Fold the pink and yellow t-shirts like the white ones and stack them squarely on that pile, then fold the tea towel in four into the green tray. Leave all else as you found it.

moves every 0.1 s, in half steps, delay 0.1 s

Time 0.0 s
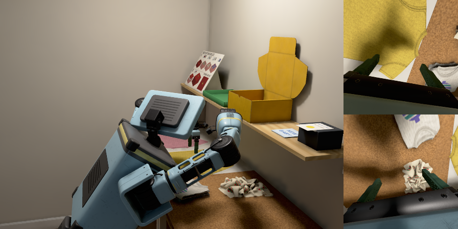C515 R567653624500600501475499597110e554614549 L534675714501600500526500403110e459616731

hold
B495500500
B482500500
B466500500
B454500500
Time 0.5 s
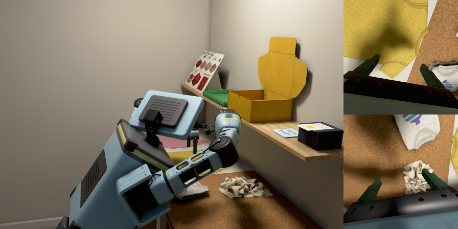C515 R564653624499600500476499597110e551614549 L531675713500600500526500403110e456616730

B449500500
B451500500
B461500500
B477500500
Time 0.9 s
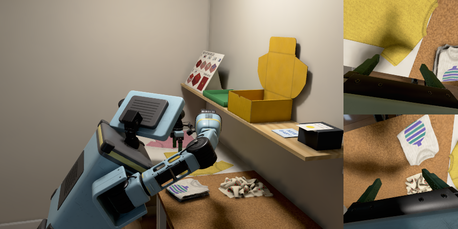C515 R541652618500600501475499597110e531614544 L509675707501600500526500403110e436616725

hold
hold
hold
hold
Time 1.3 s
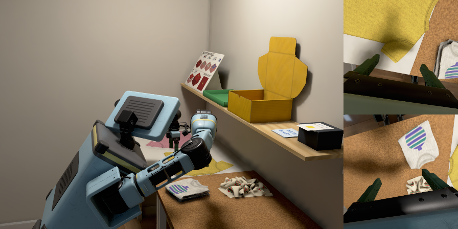C515 R539653617500600501475499597110e525614542 L506675707501600500526500403110e430616723

hold
hold
hold
R500504492500508500500 L502498500500502500500
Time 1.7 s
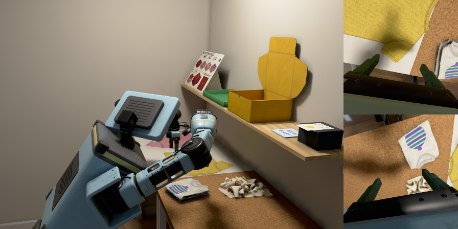C515 R538653617500600501475499597110e525614542 L506675706501600500526500403110e430616724

R496506484500516500495 L502494498500504500495
R496506476500522500500 L502490498500506500500
R496508474500526500492 L502490498500508500496
R494510474500528500500 L502490498500508500500
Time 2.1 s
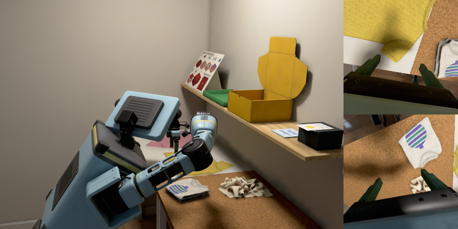C515 R538654613500600501488499599101e526614539 L506673706501600500522500402101e430616723

R494510472500530500496 L504490498500508500495
R494510468500532500500 L504488496500510500500
R494512466500534500495 L504488496500510500496
R494512464500536500500 L504486498500510500500
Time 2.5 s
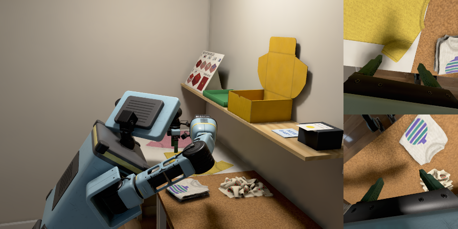C515 R536656607500600501512499599092e526614532 L507671705501600500515500401092e431615723

R492512464500536502495e496490462 L504486498500510500495
R492512462500536502500 L504488498500510500500
R492512462500538500495 L504486496500510502495
R492514462500538500500 L504486496500510502500
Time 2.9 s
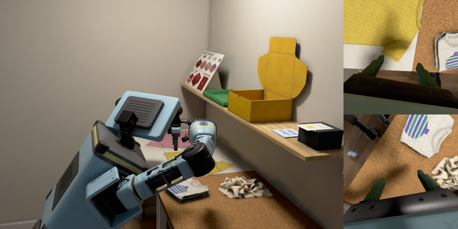C515 R534659599500600501539499592082e526612523 L508668705501600500508500400082e432614722

R492514462498538500496 L504486496500512500496
R492514462498540500500e500506464 L504486498500512500500
R492512462500540500495e504516462 L504486498500510500495
R494514462500538500500e502516462 L504486496500510500500
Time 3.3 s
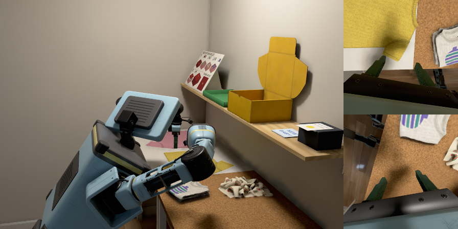C515 R532662591500600500564500576073e525612515 L508665704500600500499500400073e433612721

R494514462500536500496e500514464 L504486496500510500496
R492512464500536500500e498512466 L504486498500510500500
R492510466500534502496 L504488498500510500496
R494510468500532502500e498512472 L504490498500510500500
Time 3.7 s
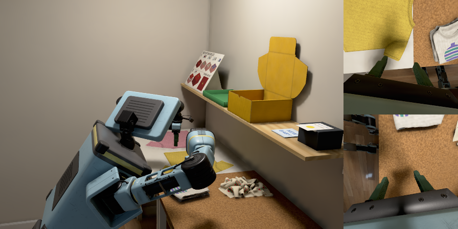C515 R530665583500600500583500556065e525616506 L509662703500600500491500400065e434611720

R494510470500530500497e502520474 L504490498500508500497
R494512472498528500500e500516474 L502490498500508500500
R496510474500526500500e496510476 L502490498500508500500
R496506478500522500500 L502492498500506500500
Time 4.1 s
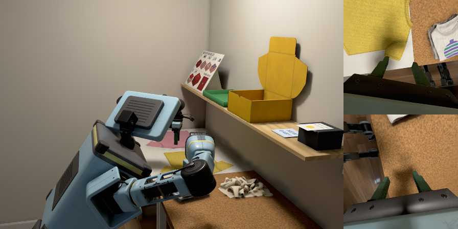C515 R529667576500600500593500536062e524619500 L510660703500600500485500401062e435610720

R496506482500518500500 L502494498500504502500
R498504490500512500500 L502496500500504502500
R500502498500504500497 L502498500500502500497
hold
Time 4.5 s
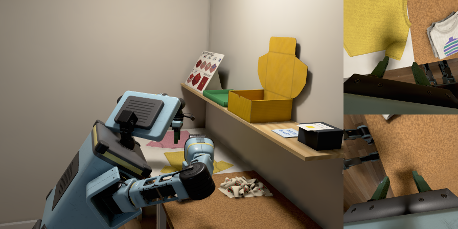C515 R528668573500600500597500525062e523620496 L510658703499600500481500402062e435609719

R500500500
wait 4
L498500502
L496498504498498498500
L494498508
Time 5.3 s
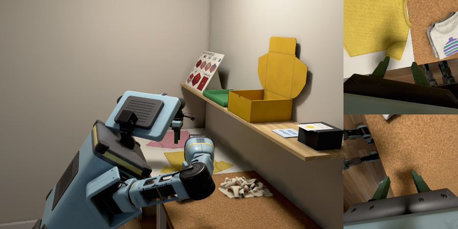C515 R528668573500600500597500525059e523620496 L510658703500600500482500402059e435609719

L490496512498498498500
L488494514498496496500e478502504
L486494516496496494500e472502504
L484494518496496494500e470506506
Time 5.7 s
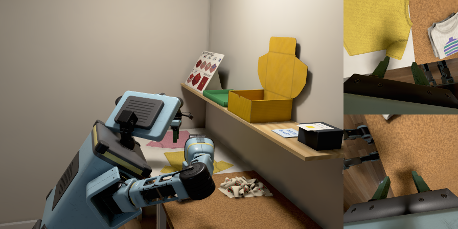C515 R528668573500600500597500525059e523620496 L508657705502600498484499401059e432611720

L482496522494496494500e468510508
L480496522494496492500e464514508
L478496522492494492500e462518510
L476496522492494492500e462520510
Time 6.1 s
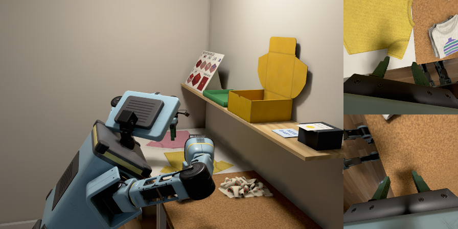C515 R528668573500600500597500525059e523620496 L505656710507600494487495401059e425613722

L476498522490496490500e460524511
L478504518490498488500e458530511
L480504516488498488500e460532511
L480506512486498488500e462536510
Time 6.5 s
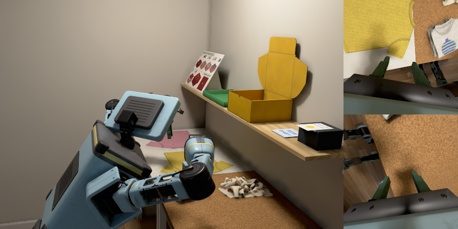C515 R528668573500600500597500525059e523620496 L500656715515598487489488401059e416618725

L482510508484500486500e464542510
L486512504484502486500e468548510
L492512500484502486500e478554512
L498514494484504484500e482558512
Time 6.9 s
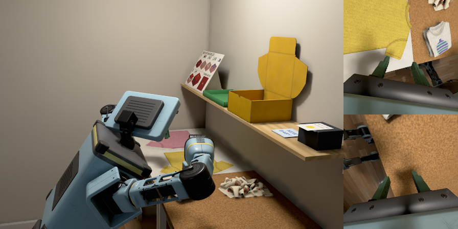C515 R528668573500600500597500525059e523620496 L496658717525594475488478403059e408628727

L502516486482508484500e486558510
L508514478482510482500e492556508
L514512472482514482500e500560508
L520510464482516482500
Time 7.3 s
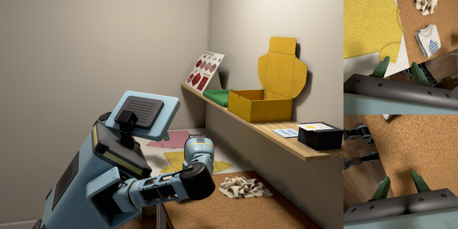C515 R528668573500600500597500525059e523620496 L496661714534586462479467408059e405640730

L523510458482518482500e520564510
L529504452484518482500e532562508
L533502448486520482500e544554505
L535504442486524484500e550550503
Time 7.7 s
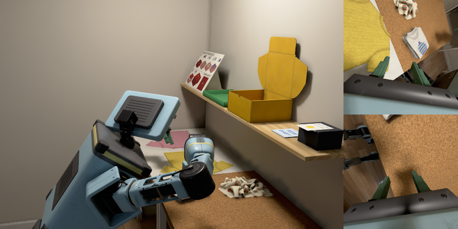C515 R528668573500600500597500525059e523619496 L501663705539575446463459417059e410654731

L537504438488524488500e558544501
L541504435492524490500e564534499
L541504433496526492500e568526497
L541506431498528494500e576522493
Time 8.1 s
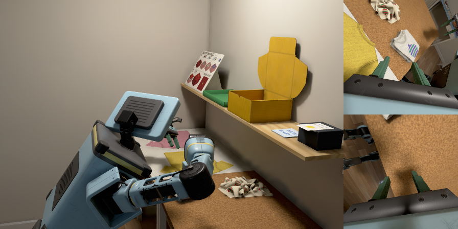C515 R528668573500600500597500525059e523620496 L509664691534566433445457429059e422664731

L539506430500528496500e576512491
L539506428504526496500e580502487
L535506426508526498500e578492485
L531506426512528500500e582482481
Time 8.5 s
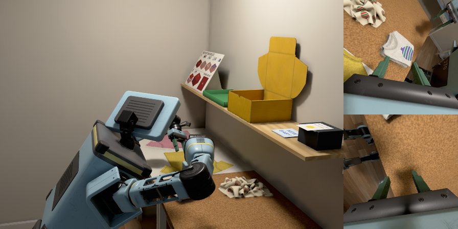C515 R528668573500600500597500525059e523620496 L518665676522565427430459442059e439666729

L529504428516526498500e578474479
L525502432518526498500e572466477
L521502434520524498500e570460473
L517502440524522498500e564458471
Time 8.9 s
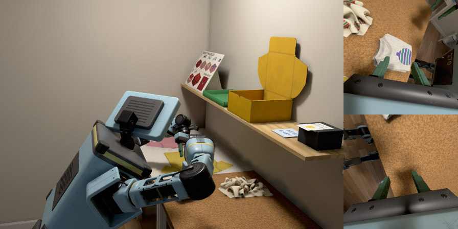C515 R528668573500600500597500525059e523620496 L524666659508573432418466454059e456661724

L515502446526522498500e560450469
L513502452526520498500e552446469
L511502458526518498500e544446469
L510502464526516498500e542444465
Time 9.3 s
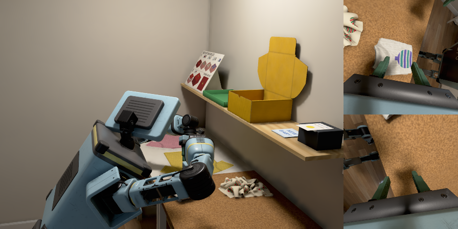C515 R528668573500600500597500525059e523620496 L527667647499585447411475462059e469650717

L508500472528514498500e534444468
L508500478528512496500e530446466
L508500482526512496500e526448466
L508500488526510498500e520450468
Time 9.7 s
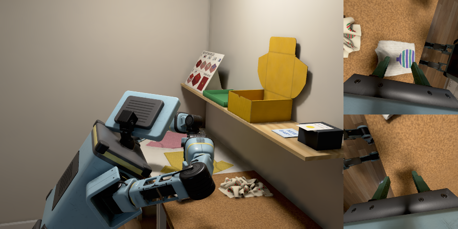C515 R528668573500600500597500525059e523620496 L529667640496594465406484468059e477638709

L508500492524508498500e516456470
L506498496522506496500e512458472
L506496498520504496500e508458474
L506496500518504496500
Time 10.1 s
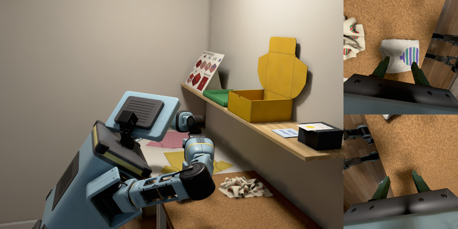C515 R528668573500600500597500525059e523620496 L530667638497599483404492473059e480628703

L506496500516504498500e506474480
L504498502514502498500
L504496502512502498500e500480488
L502498502508502498500
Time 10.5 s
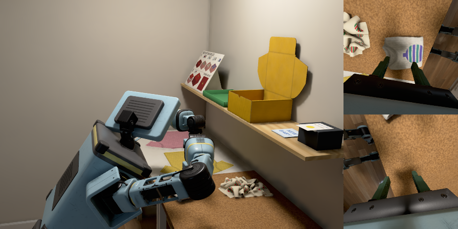C515 R528668573500600500597500525059e523620496 L531666638499600496403498474059e482622698

L502498502
L500500502502500500500e498490496
L500500500502500500500e498490496
hold
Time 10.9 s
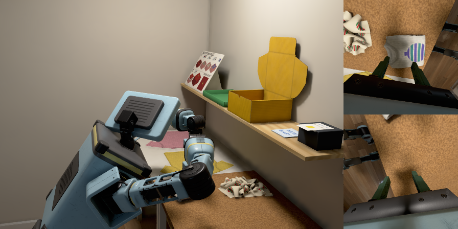C515 R528668573500600500597500525059e523620496 L532666639500600500403500475059e481620697

L500500500
hold
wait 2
B500501500
B500503500
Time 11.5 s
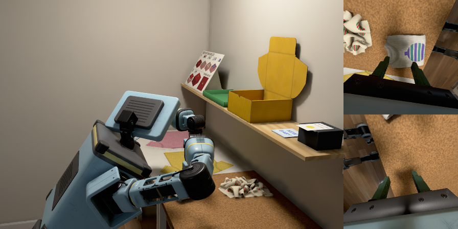C515 R528668573500600500597500525059e523620496 L532666639500600500403500475059e481619696

B500505500
B500508500
B500511500
B500513500
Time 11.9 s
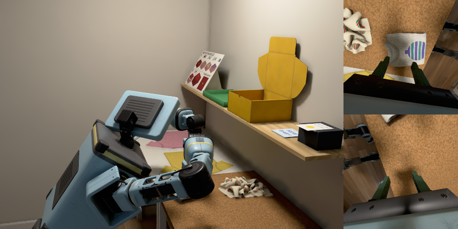C515 R528668576500600500597500525059e523620498 L531666641500600500403500475059e481619698

B500515500
B500517500
B500519500
B500522500
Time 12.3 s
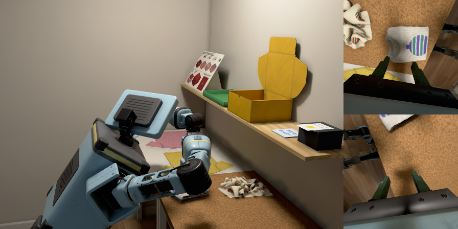C515 R526668582500600500597500525059e521620504 L529666648500600500403500475059e479619705

B500524500
B500526500
B500527500
B500529500
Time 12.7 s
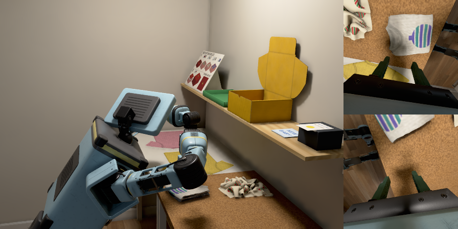C515 R523668593500600500597500525059e518620514 L527666658500600500403500475059e477619714

B500531500
B500533500
B500534500
B500535500
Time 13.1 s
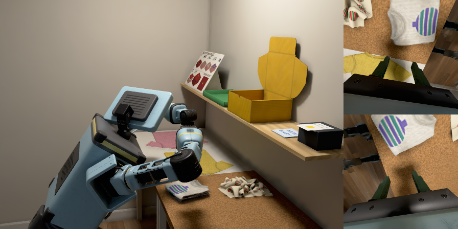C515 R520668606500600500597500525059e515620527 L523666672500600500403500475059e473619727

B500536500
B500537500
B500538500
B500539500
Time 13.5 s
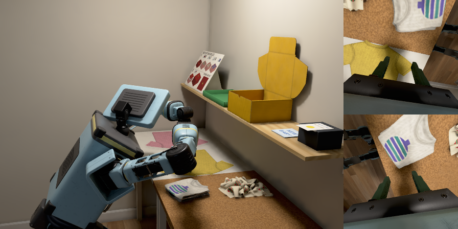C515 R516668622500600500597500525059e511620542 L519666687500600500403500475059e469619743

B500540500
B500540500
B500540500
B500540500
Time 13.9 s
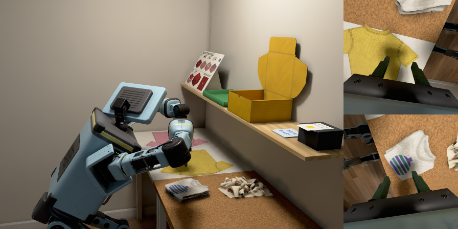C515 R511668639500600500597500525059e507620559 L515666704500600500403500475059e465619760

B500539500
B500539500
B500539500
B500539500
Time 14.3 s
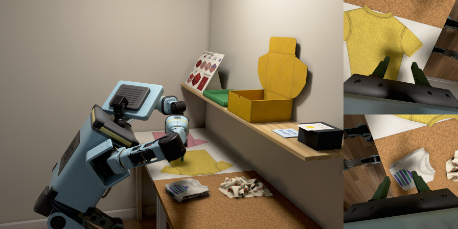C515 R507668655500600500597500525059e502620576 L511666721500600500403500475059e461619776

B500539500
B500538500
B500536501
B500535501
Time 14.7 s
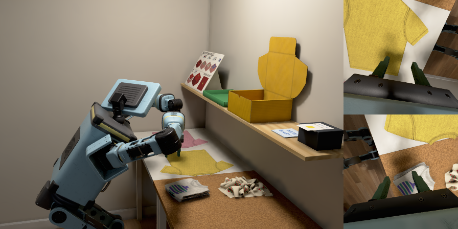C515 R503668672500600500597500525059e498620592 L506666737500600500403500475059e457619793

B500534500
B500533499
B500531500
B500530500
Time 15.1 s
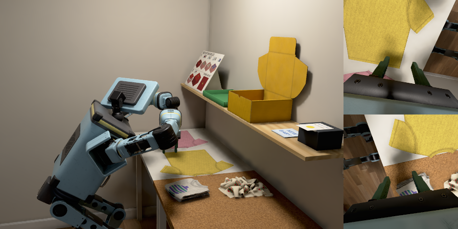C515 R499668686500600500597500525059e494620607 L503666752500600500403500475059e453619807

B500528500
B500526500
B500524500
B500522500
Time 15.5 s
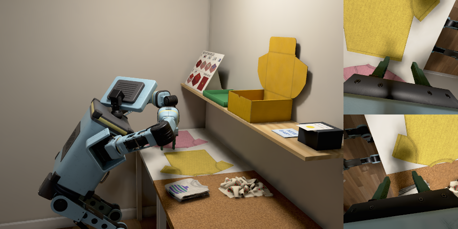C515 R496668698500600500597500525059e491620619 L500666763500600500403500475059e450619819

B500520500
B500518500
B500515500
B500513500
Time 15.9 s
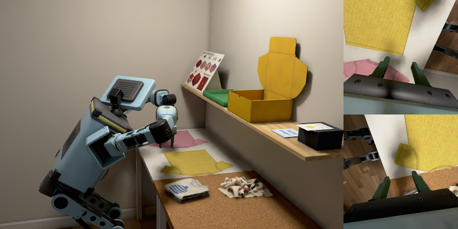C515 R494668706500600500597500525059e489620628 L498666771500600500403500475059e447619828

B500511500
B500508500
B500506500
hold
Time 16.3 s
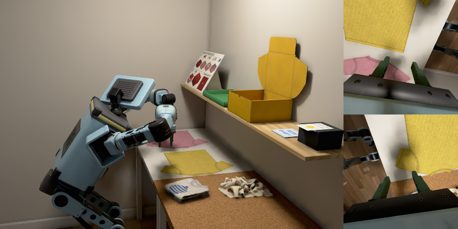C515 R493668710500600500597500525059e488620632 L496666776500600500403500475059e446619833

hold
hold
hold
hold
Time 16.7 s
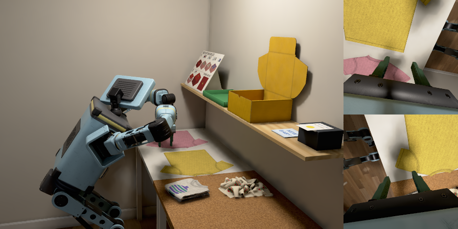C515 R493668710500600500597500525059e488620633 L496666776500600500403500475059e446619833

R498518502 L496520500
R496536502500500500496 L494540500500500500496
R494550500 L494554500
R494554502500500500495 L492558500500500500494
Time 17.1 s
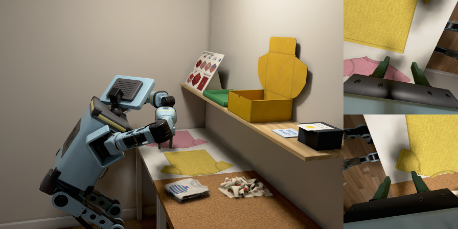C515 R492673710500600500597500525055e489621633 L496671776500600500403500475055e446621834

R492556502 L492564500e504524508
R492558502500500500497 L492566500500500500496e502524510
R494558502 L492564500e502526510
R494556502500500500496 L492560500500500500496e502528510
